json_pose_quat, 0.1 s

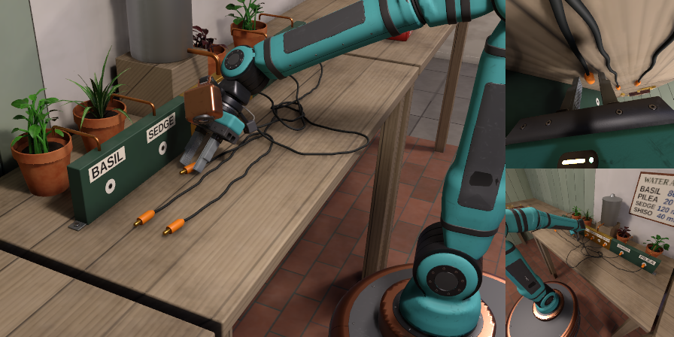R 572 216 17, 20 68 -71, -96 28 0, 30. Camera -23 1138 627, 39 -78 -49, -89 -45 1
{"arm": {"position": [0.572, 0.216, 0.017], "rotation": [0.306, -0.556, 0.738, 0.229], "gripper": 0.030}}

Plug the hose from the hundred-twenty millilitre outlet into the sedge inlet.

{"arm": {"position": [0.572, 0.217, 0.017], "gripper": 0.000}}
